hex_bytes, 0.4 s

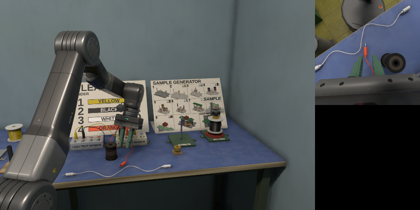R -139 452 936, -18 91 -36, -94 -5 34, 23. Base. Camera 535, 0 29 96, 100 0 0

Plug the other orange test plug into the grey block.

89679F905815A098FCCA3800800800
